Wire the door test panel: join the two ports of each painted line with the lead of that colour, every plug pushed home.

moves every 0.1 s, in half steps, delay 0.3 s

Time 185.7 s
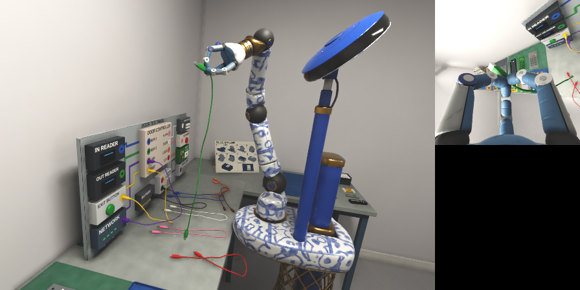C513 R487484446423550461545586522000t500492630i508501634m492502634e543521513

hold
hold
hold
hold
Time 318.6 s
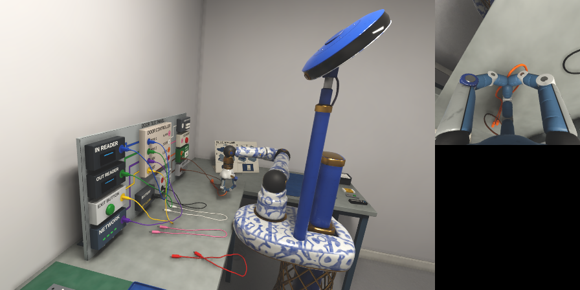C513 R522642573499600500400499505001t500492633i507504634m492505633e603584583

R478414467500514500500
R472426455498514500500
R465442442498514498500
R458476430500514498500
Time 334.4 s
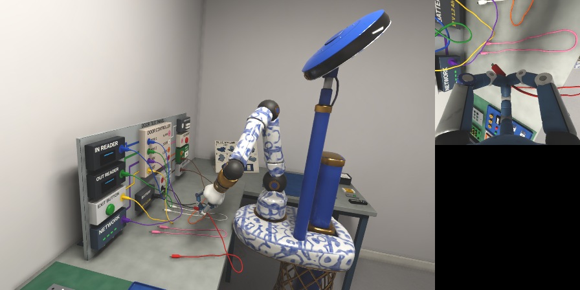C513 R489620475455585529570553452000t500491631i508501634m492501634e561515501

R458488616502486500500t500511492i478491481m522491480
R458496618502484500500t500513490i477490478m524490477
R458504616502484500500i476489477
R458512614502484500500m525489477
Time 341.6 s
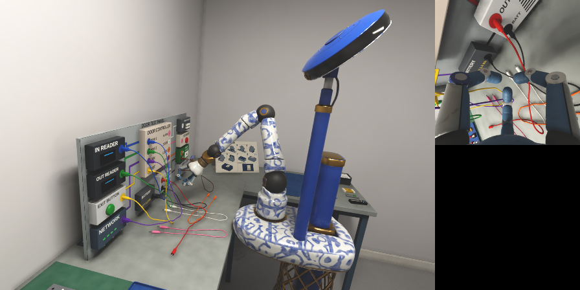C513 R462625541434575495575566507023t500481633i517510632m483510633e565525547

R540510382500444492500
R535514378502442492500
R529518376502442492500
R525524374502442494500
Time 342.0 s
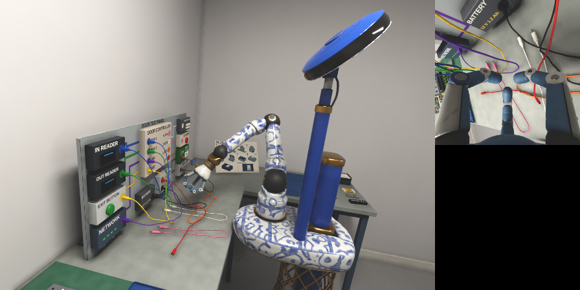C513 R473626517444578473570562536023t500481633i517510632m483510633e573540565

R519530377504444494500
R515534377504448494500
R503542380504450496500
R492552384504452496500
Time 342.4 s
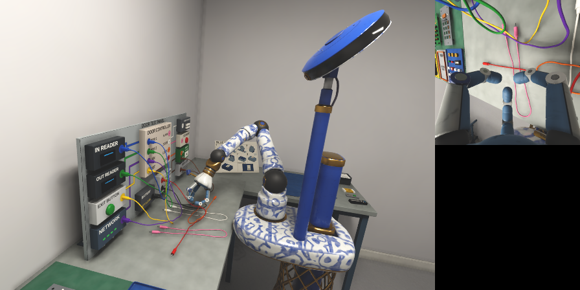C513 R479631490463582456551558564023t500481633i517510632m483510633e556549571

R473556405504460496500
R450554437504468498500
R448544467502478500500
R459530490502490502500
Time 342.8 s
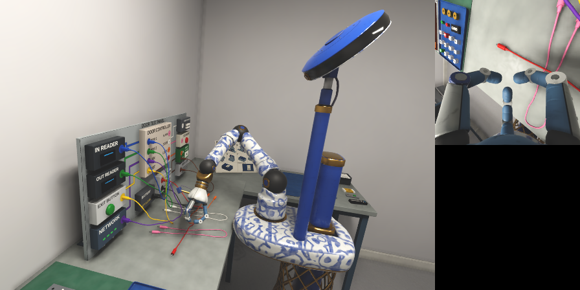C513 R478641466483584449528554579023t500481633i517510632m483510633e527559563

R476514501
R490502503
R496500502500500500500
hold
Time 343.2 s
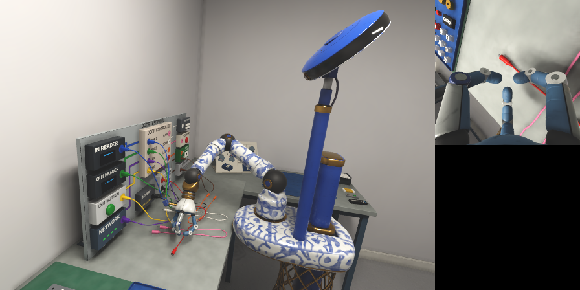C513 R469648462488585449520552583023t500481633i517510632m483510633e517568560

hold
hold
R498508492500498500500
R493518484498496500500
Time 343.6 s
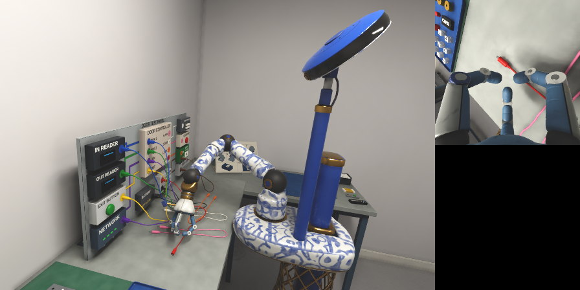C513 R469648462488585449520552583023t500481633i517510632m483510633e517569560

R489528475498494500500
R490536470500492502500
R493534476500494502500
R495528486
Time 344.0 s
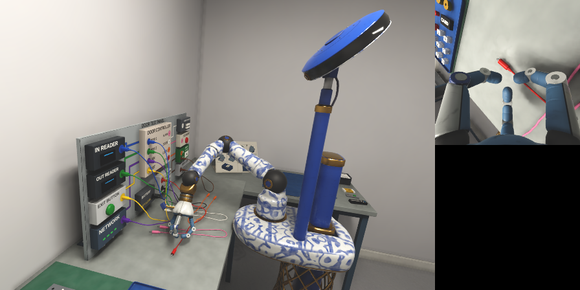C513 R467652459490585448517553583023t500481633i517510632m483510633e513572558

R498520496
R500514498500500500500
hold
hold
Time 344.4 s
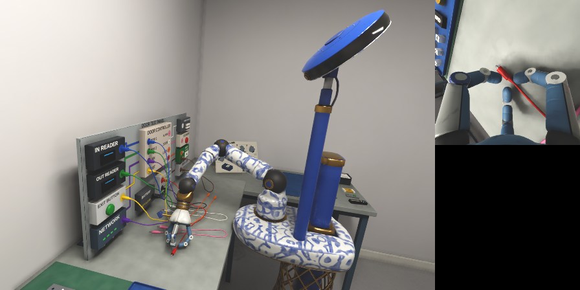C513 R466658455491585448515553583023t500481633i517510632m483510633e509576554

hold
R500500500
R500502500500498500500
hold
R500502500
R500504500502500500500
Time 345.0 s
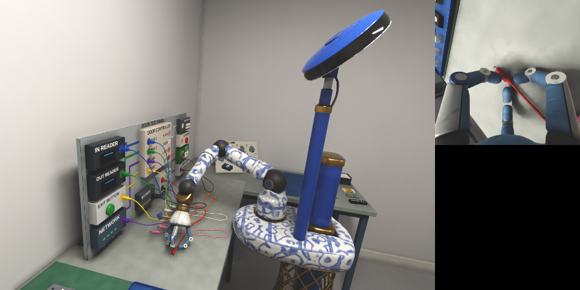C513 R466659455491585447514553583023t500481633i517510632m483510633e509577554

hold
R500502500
hold
hold
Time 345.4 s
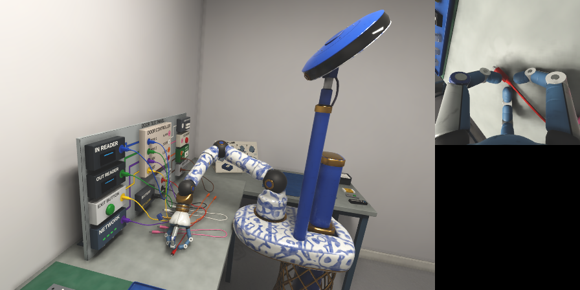C513 R466660455491585448514553584023t500481633i517510632m483510633e508577554

R500502500
R502504500498500500500t500504500i498499501m502499500
R502504500t500506500i496498501m504498501
R500504500m504498501
R500504500500500498500t500499500i495498500m504498500
Rt500499500i495498500m505497500
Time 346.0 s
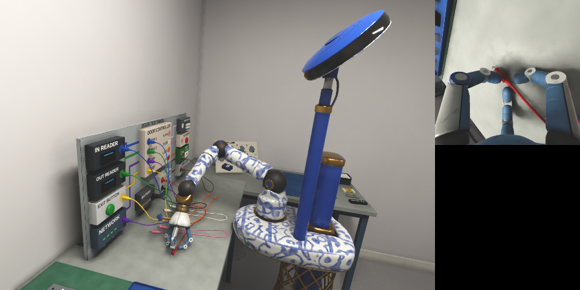C513 R466660455491585448514553584020t500483633i517509632m484509632e508577554

Ri495497500m505497500
Ri495498500m505497500
Ri495498500m501500499
Ri495498500
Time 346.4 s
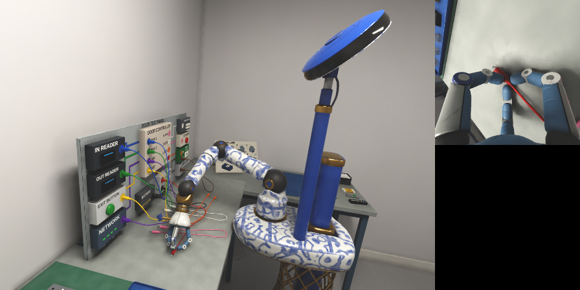C513 R466660455491585447514553583012t500483632i511506633m489506633e508577554

Rt500504498i495498496m506497496
Ri495498496
R500498498
R500492500
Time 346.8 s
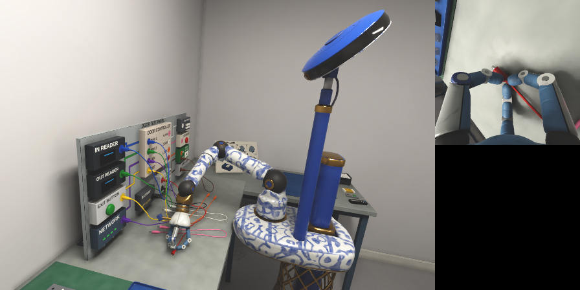C513 R466660455491585447514553583009t500483632i508504634m490506633e508578554

R500486500t500502500i495498496m507497496
R500480500t500502500i494498496
R500474500i493497495m508496495
R500470500t500502499i491497494m509496494
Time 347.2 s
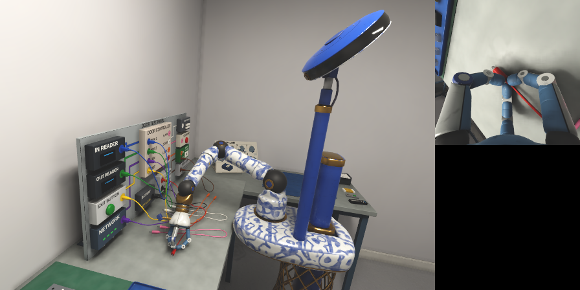C513 R466659455492585447514553583005t500487631i508503633m491504633e509577554

R500472500t500503499m510496494
R500476498i489497493m510496493
R500486500t500503499m511496492
Rt500503499i488496492m512496492
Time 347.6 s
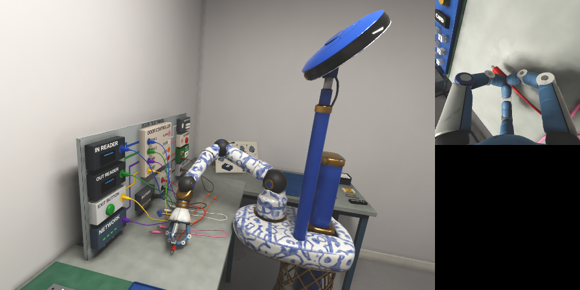C513 R466654455491585448514553583003t500489630i509502633m492502632e510574555

Rt500504499i487496491m513495491
Rt500504498i486495490
R502498500t500505497i485495489m515494489
R508486508i484494488
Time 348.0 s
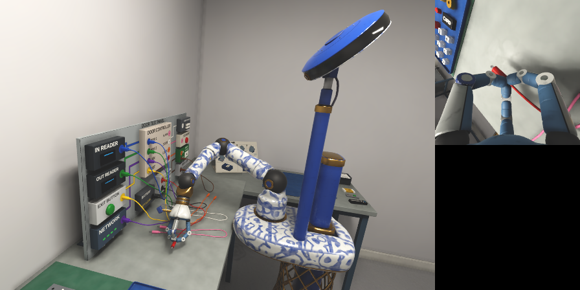C513 R466651455492585448514553584002t500490629i508501633m492502633e510573555

R517468517500502500500t500506497m516493488
R530442536500510500500i483494487m517493487
R537420556498520500500t500507496i482493486m517493486
R538410574498530500500i481493485m518492485
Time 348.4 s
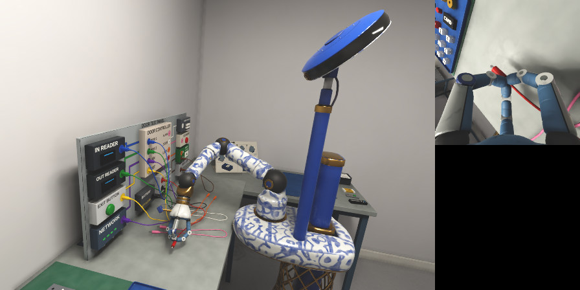C513 R467649456491585448514553583001t500491630i508501634m492502633e513571557

R533410584500534500500t500508495i481492484m519492484
R525416593500538498500t500509495i480492483
R519422599500540498500t500509494i479492482m520491482
R516428605500542498500t500510494i479491481m521491482
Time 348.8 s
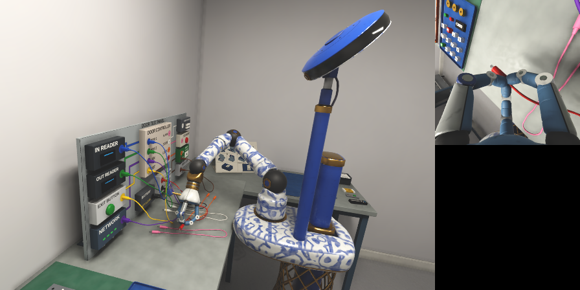C513 R475633470482584450528554580001t500491630i508501634m492502634e534556567

R512432608500544498500t500510493i478491480m522490481
R508440612498546498500i477490479m522490480
R504446616500548500500t500511492m523489479
R503454620500548500500t500512492i476490478m523489478
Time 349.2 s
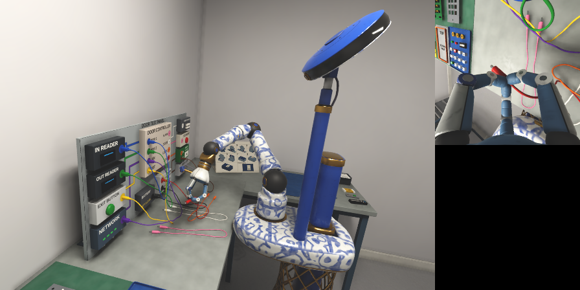C513 R478617491468585457551553568001t500492630i508501634m492502634e561549572

R499462620500548498500t500512491i475489476m524489477
R493468625500548498500
R489474625502548500500
R483484625502546500500
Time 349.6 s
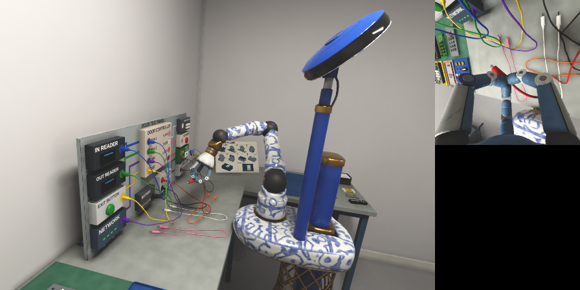C513 R479606516455584470571554545000t500492630i508501635m492502634e581547571

R477490625502546500500
R467498624502546500500
R456504619502544500500
R438508612502542500500
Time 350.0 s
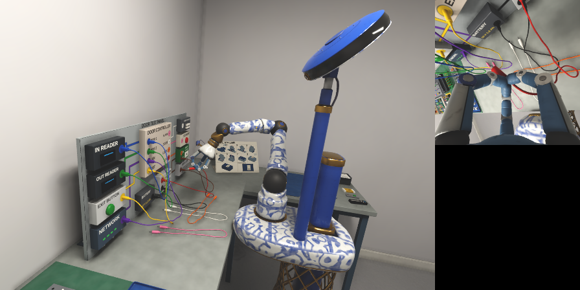C513 R476601543448585487582553519000t500492630i508501635m492502634e588544568

R423510600502538500500
R416510577502532500500
R419508553502526502500
R438504531504516502500
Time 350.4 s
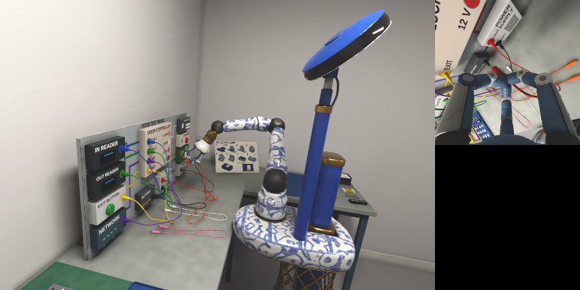C513 R465602568447585503585553493000t500492630i508501635m492502634e576541567

R461500516
R480498507
Rt500511492i476490478m523489479
R498500500t500508495i480492483m519491484
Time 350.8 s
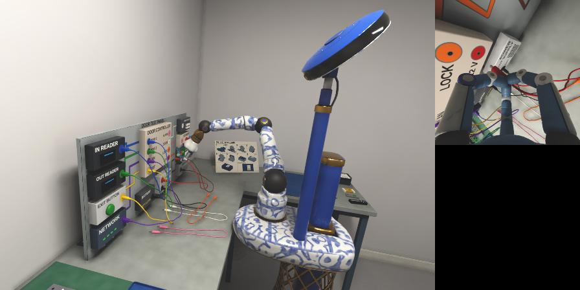C513 R450604578448585511583553481000t500492630i508501635m493502634e562543567

hold
hold
Rt500509494
hold
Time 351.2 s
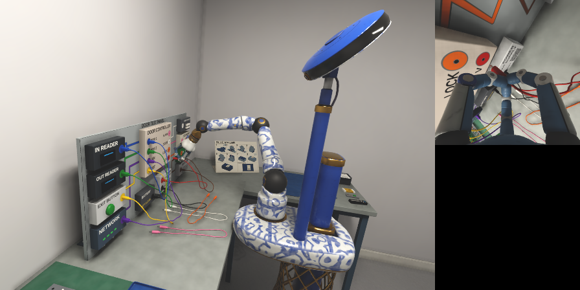C513 R448604579448585512582553481000t500492631i508501635m492502634e562543567

hold
hold
hold
R496498502500502500500
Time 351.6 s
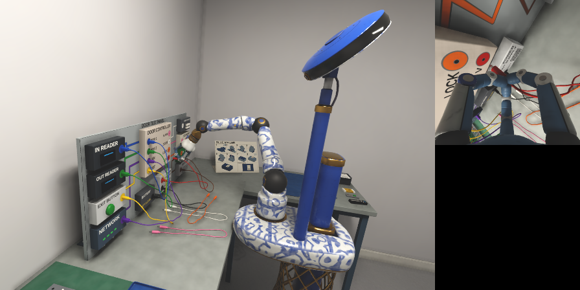C513 R448604579448584512582554481000t500492631i508501635m492502634e562543567

R490496505
R486496505500502502500
R484498505500504502500
R488500503
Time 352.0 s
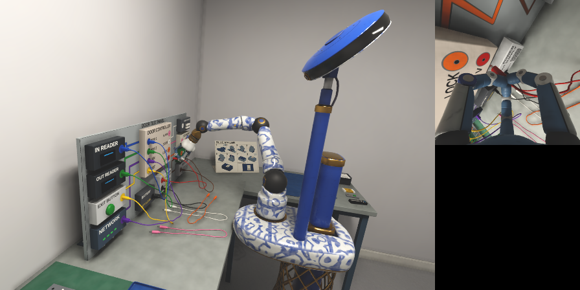C513 R448603579448584513582554480000t500492631i508501635m492502634e561543567

R490500501
R492502500
R492504498
R492506498
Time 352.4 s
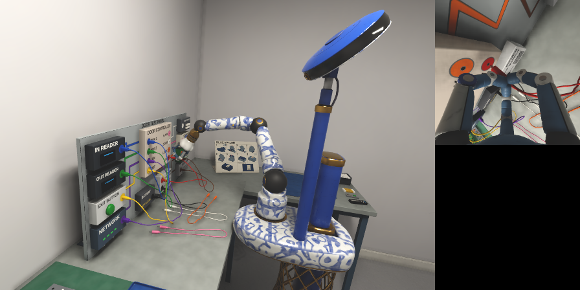C513 R445603580448584514581554479000t500492631i508501635m492502634e558543567

R492506498
R492502500
R492498502i479492482m521491482
R494496502t500511492i477490479m522489479
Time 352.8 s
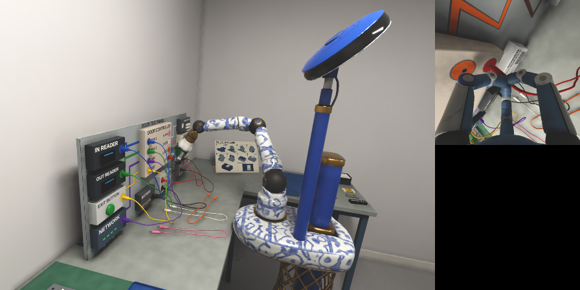C513 R443604580448584514581554479000t500492630i508501635m492502634e556544567

Rt500512491i475489476m524488477
Rt500513490i474489475m525488475
hold
hold
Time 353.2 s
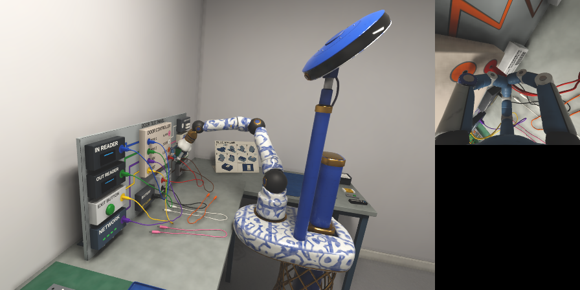C513 R442604580448584514581554479000t500492631i508501635m493502634e556544567

R490498503i474488475
R484496505
R480496505m525487475
R478498505
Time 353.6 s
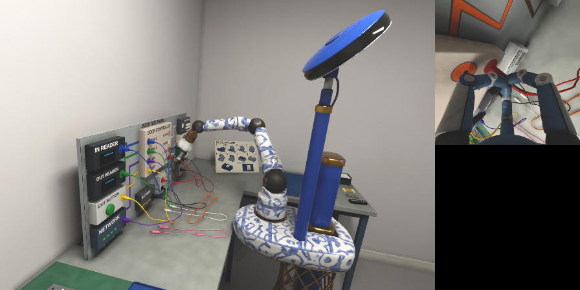C513 R442604580448584514581554479000t500493630i508502635m493503634e556544567

R476498505
R476498503
R476502503
R480504503i473485474
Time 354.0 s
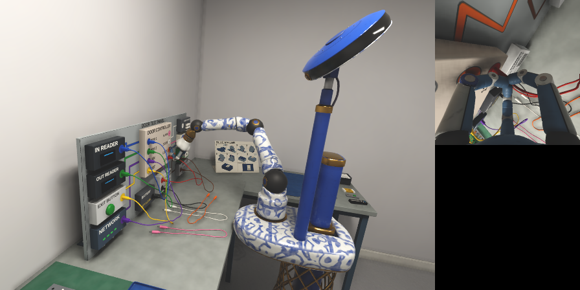C513 R440603581448584514582554478000t500494630i508503635m493505635e553546567

R482502505
R484500505m525484475
R484498507
hold
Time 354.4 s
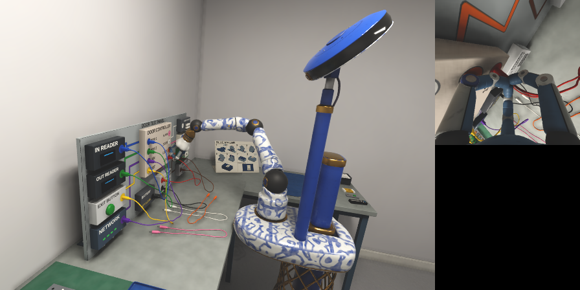C513 R440603580448584514582554478000t500495630i509504635m493506635e552546567

hold
hold
hold
hold
